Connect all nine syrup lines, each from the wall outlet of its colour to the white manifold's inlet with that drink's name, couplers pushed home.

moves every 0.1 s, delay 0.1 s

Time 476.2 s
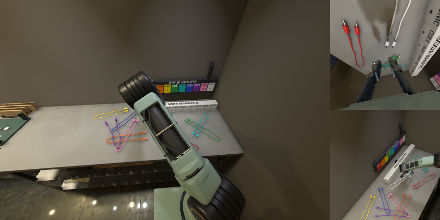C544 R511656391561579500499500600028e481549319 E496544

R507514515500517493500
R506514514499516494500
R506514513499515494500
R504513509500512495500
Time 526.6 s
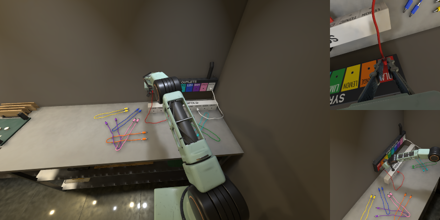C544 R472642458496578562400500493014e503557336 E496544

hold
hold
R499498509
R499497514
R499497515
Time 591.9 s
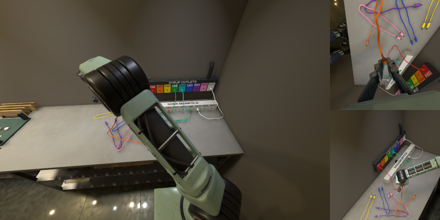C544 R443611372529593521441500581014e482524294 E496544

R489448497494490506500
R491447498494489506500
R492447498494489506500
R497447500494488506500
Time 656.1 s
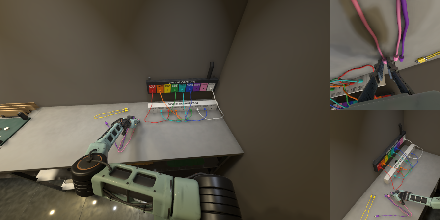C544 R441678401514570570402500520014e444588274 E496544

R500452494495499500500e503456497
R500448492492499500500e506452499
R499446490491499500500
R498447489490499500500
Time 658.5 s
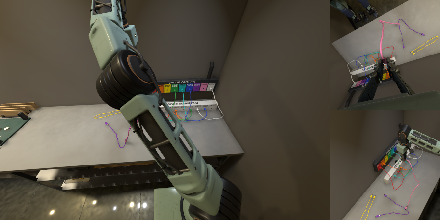C544 R470560382512599510401512506014e484523295 E496544

R555500506501498498500e509488491
R555500506501499498500
R556500506501499498500
R555500506501498498500
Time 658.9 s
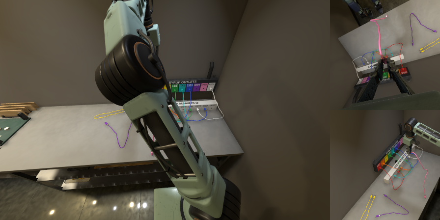C544 R494560384515598512401514504014e490518292 E496544

R554500506501498498500e513492500
R553500506501499498500e512495502
R553501506501499498500e514495504
R554500506501498498500e516495505
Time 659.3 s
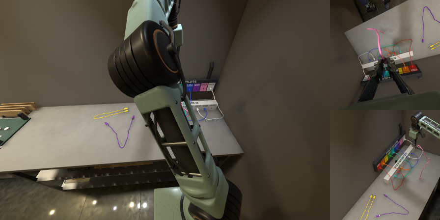C544 R517560387516598514401516501014e496515293 E496544

R555500506502498498500e517496507
R554502507502499498500
R554504508502498498500
R553508512503498498500
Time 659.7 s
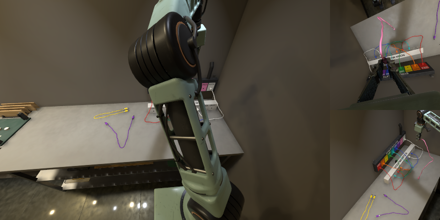C544 R541560390518597516402518499014e504514298 E496544

R549513516505498498500
R544519520506498498500e510504513
R541525523507497498500e509506515
R536531527509497498500e509506514
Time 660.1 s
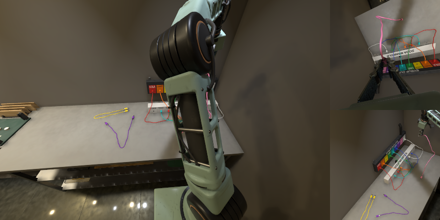C544 R562567397519595523402520497014e510515304 E496544

R531536529510497499500e508507514
R523537530510498499500
R518540532510498499500
R514542533511497499500
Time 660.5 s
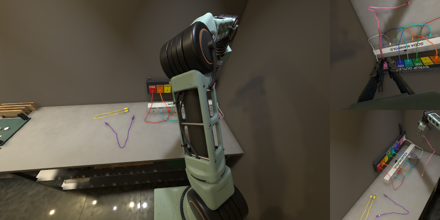C544 R575583410519591536402522496014e514519311 E496544

R514542533511497500500
R513541532511497500500
R513542533511497500500e515515519
R513542533511497500500e518517520
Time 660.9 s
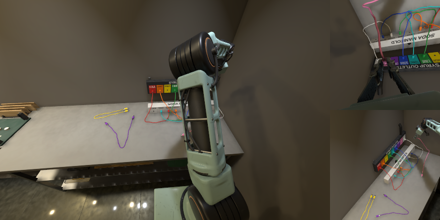C544 R582601424517585550403523495014e520525319 E496544

R513543533511497500500
R513542533511497500500
R513542533511497500500
R512541533510497500500
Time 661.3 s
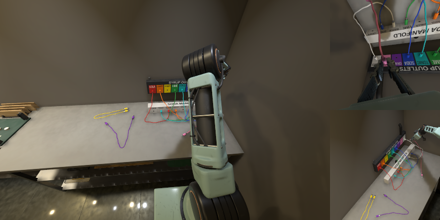C544 R588620438514576563403523494014e533533328 E496544

R510539532509497500500e530529519
R506535532506498500500e522533519
R501531531504499500500e514535519
R498524526
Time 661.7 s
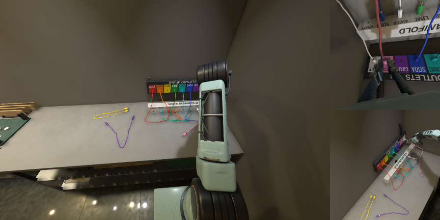C544 R593636451512569571403524493014e542547336 E496544

R497518520
R497509512
hold
R498500501
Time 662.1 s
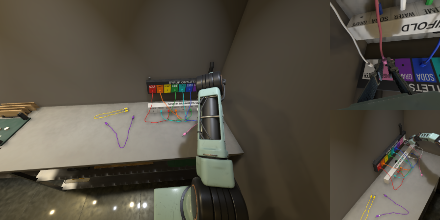C544 R592643458512568572403524493014e543554339 E496544

hold
hold
R500500500
R501500502
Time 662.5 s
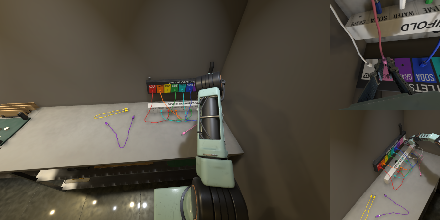C544 R592643458512568572403524494014e543554340 E496544

R504499510500499499500
R506499516500498499500
R503501514
R500500511
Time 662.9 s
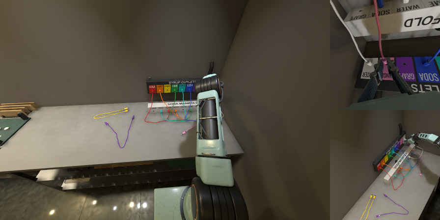C544 R594643463511568572403524492014e544561342 E496544

R499498510
R499499510501500500500
R500500507
hold
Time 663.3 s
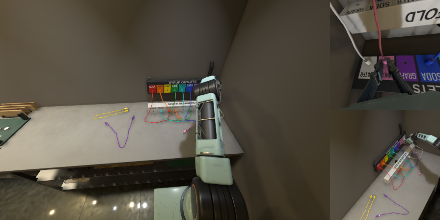C544 R593643466511568572403524492014e545565343 E496544

hold
R499498508502500500500
R499498513503500500500
R499497515504500500500
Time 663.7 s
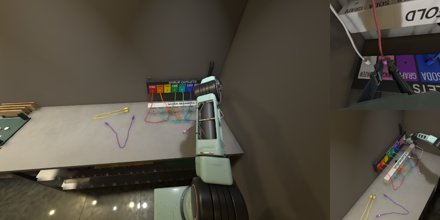C544 R593643468511568573403524492014e545566344 E496544

R499496516
R498496518505500500500
R498496518505499499500
hold
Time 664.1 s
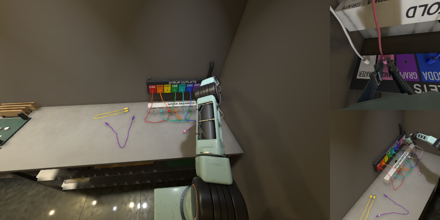C544 R593643470510567573403524491014e546569345 E496544

hold
hold
R498498516
R498499513
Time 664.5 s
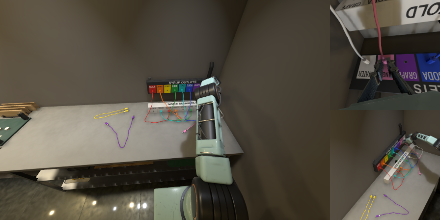C544 R593643470510567573403524491014e546569345 E496544

R499500509503500500500
R499500504501500500500
R499500501500501499500
R499501499
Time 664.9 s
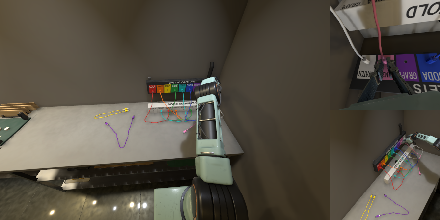C544 R593643468511567573403525492014e545566343 E496544

R500501499500500500500
hold
hold
R500500499499500500515
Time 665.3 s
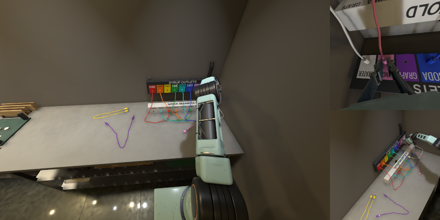C544 R593643468511567574403525492014e545566343 E496544

hold
hold
hold
R500499498
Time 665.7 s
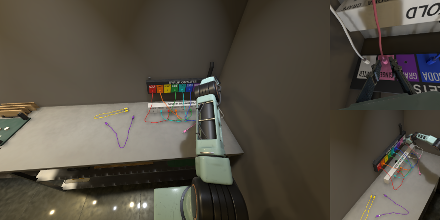C544 R593643468511567573403525492029e545566343 E496544

R499492488499497501500
R496485478499493501500e502467489
R492483469498488501500
R486487464497484501500
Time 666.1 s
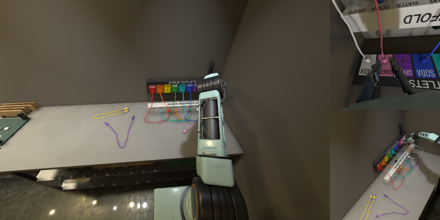C544 R591638460504569573405524482029e546555339 E496544

R483491466497481502500
R482495469496480502500
R482500471496480502500
R481502472496480501500
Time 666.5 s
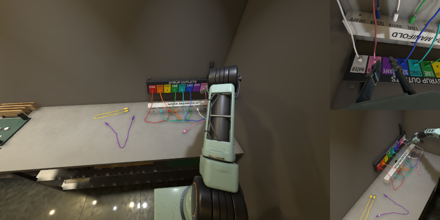C544 R584635446482571568413521455029e552544333 E496544

R483504473496481501500
R482506473495480501500
R483507472495480500500e505502500
R483507472496480500500e503503501
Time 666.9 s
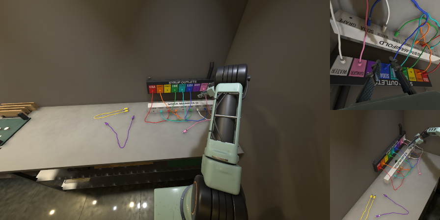C544 R576637434464575556429517431029e555543331 E496544

R482509472496480500500
R483509473496481500500
R483510473496481499500
R483510473496480499500
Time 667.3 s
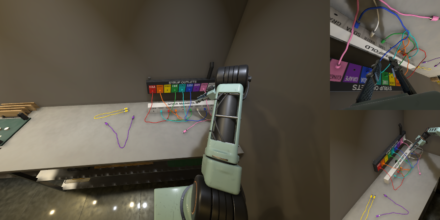C544 R568641422451577540452514413029e556544332 E496544

R483510474496480499500
R484511474497480499500
R484511474497481498500
R484511473497481498500
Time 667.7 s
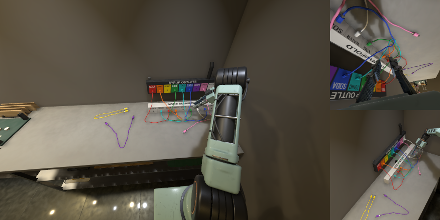C544 R561645411444580520480511403029e556546333 E496544

R483512474497480498500
R484513474497480498500e490506506
R485514475497481497500
R485514475497481497500
